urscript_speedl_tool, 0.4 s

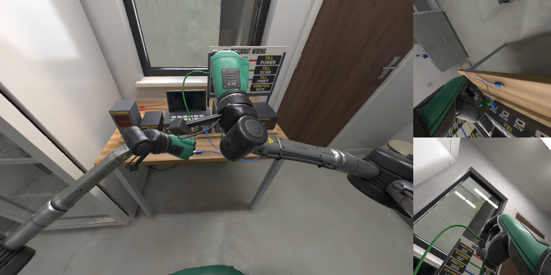R 24 114 376, -7 32 94, -5 -95 32, 0, tips 18 39 107, 20 52 109, 7 45 63, -10 43 56, -22 42 51. L -73 380 388, 10 41 91, -81 -49 31, 0, tips 15 -36 124, 17 -57 125, 6 -45 63, -10 -43 55, -22 -42 51. Base. Head -6 34. Camera 1292, 1 67 74, 100 -1 0

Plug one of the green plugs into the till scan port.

speedl(in_tool([-0.042, -0.120, 0.021, 0.13, 0.18, -0.08]), a=5) # right
rq_move(255) # right
set_thumb([0.000, 0.000, 0.000]) # right
set_index([0.000, 0.000, 0.000]) # right
set_middle([0.000, 0.000, 0.000]) # right
set_ring([0.000, 0.000, 0.000]) # right
set_little([0.000, 0.000, 0.000]) # right
speedl(in_tool([0.007, 0.019, 0.015, 0.00, -0.40, 0.58]), a=5) # left
rq_move(255) # left
set_thumb([0.000, 0.000, 0.000]) # left
set_index([0.000, 0.000, 0.000]) # left
set_middle([0.000, 0.000, 0.000]) # left
set_ring([0.000, 0.000, 0.000]) # left
set_little([0.000, 0.000, 0.000]) # left
set_base([0.000, 0.000, 0.000])
set_head([0.00, 0.00])
